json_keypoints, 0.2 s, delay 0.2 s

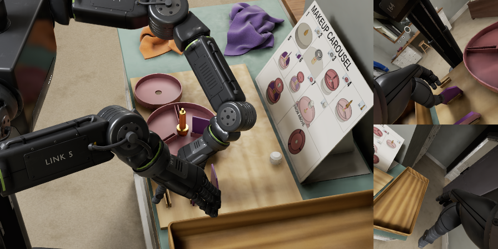R 463 -319 378, 0 0 -100, 100 0 0, 81, tips 13 -10 103, 18 89 104, 3 90 105, -11 90 102, -24 88 86. L 453 -15 104, 0 -1 -100, 96 27 -1, 19, tips 13 -24 104, 20 -55 105, 5 -55 105, -8 -34 55, -18 -33 50. Base. Camera 517 -969 1205, -6 71 -70, 100 8 0
{"right": {"points": [463.0, -319.1, 497.6, 412.4, -319.1, 377.7, 513.0, -319.0, 377.5], "thumb": [12.5, -10.4, 103.3], "index": [17.7, 89.0, 104.3], "middle": [3.3, 89.6, 105.3], "ring": [-10.5, 89.9, 102.2], "little": [-23.7, 87.8, 85.8]}, "left": {"points": [453.0, -14.8, 223.7, 471.2, -10.1, 103.6, 433.8, -20.7, 103.8], "thumb": [12.6, -23.6, 104.2], "index": [20.3, -55.1, 104.9], "middle": [5.4, -55.0, 105.1], "ring": [-8.0, -34.0, 55.1], "little": [-17.6, -33.1, 50.1]}, "base": [0.0, 0.0, 0.000]}

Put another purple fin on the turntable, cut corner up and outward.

{"right": {"points": [462.9, -320.5, 497.3, 412.3, -320.3, 377.5, 512.9, -320.2, 377.2]}, "left": {"points": [451.8, -16.7, 210.8, 470.5, -10.8, 90.9, 433.2, -21.4, 90.8], "thumb": [13.0, -23.7, 104.1], "middle": [5.4, -55.1, 105.0], "little": [-17.9, -33.1, 49.6]}}
